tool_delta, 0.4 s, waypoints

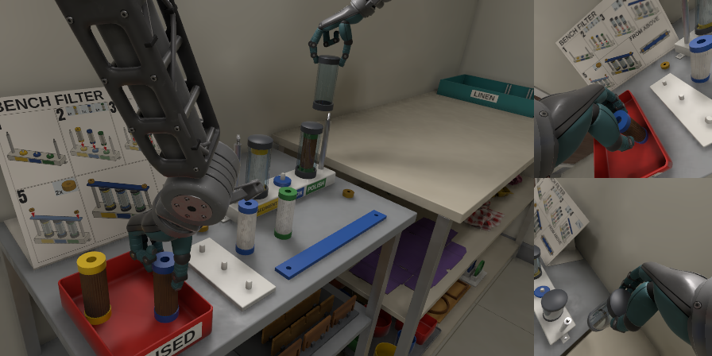R 177 172 1085, 0 100 1, -94 0 35, 50, tips 15 13 124, 24 78 125, 6 78 125, -10 43 55. L -116 396 476, 0 100 0, 71 0 -70, 42, tips 15 -18 124, 24 -76 126, 6 -75 125, -10 -40 65. Base. Camera 487, 4 44 90, 100 -9 0

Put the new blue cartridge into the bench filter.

R500500499500500500485t501522497i498488498m500490498r500500500 L507498477500501501501t500501500i500501500m500500500r500500500 B500500499
